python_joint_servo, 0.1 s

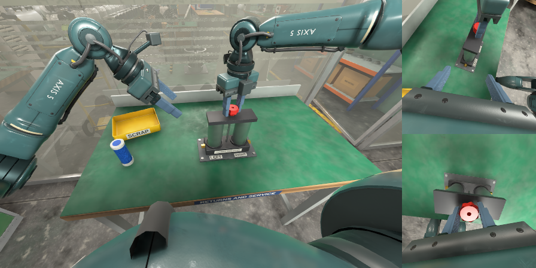R joints -57 137 61 100 -68 82 -145, 464 -214 193, 0 0 -100, 24 -97 0, 40. L joints 72 19 -48 95 -93 89 -20, 467 -31 245, 2 -63 -78, -100 -3 -1, 82. Torso joints 321. Base. Head -14 45. Camera 108 -20 472, 69 -17 -70, -24 -97 0
right.servo_j([-0.997, 2.391, 1.068, 1.743, -1.179, 1.423, -2.525])
right.gripper.move(0.040)
left.servo_j([1.251, 0.324, -0.834, 1.660, -1.623, 1.561, -0.345])
left.gripper.move(0.082)
torso.move(0.321)
base.move(0.000, 0.000, 0.000)
head.move(-0.245, 0.782)

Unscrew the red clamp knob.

right.gripper.move(0.052)
